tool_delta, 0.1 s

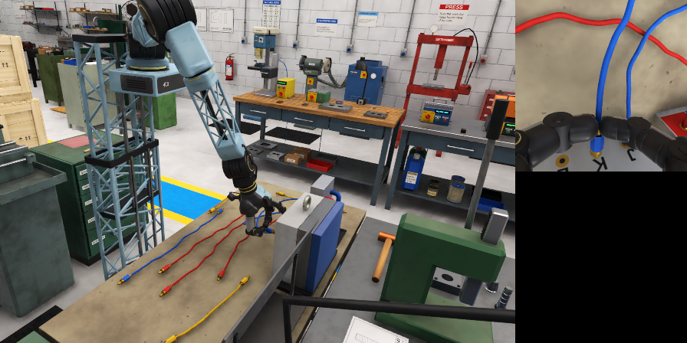R 59 662 1021, 35 92 14, 49 -31 81, 0, tips 0 -15 158, 30 102 173, 0 8 161, -30 95 176. Base. Camera 746, 2 40 92, 100 -5 0

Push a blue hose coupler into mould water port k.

R491493529497503494500t500509495i500500500m500485491r500500500
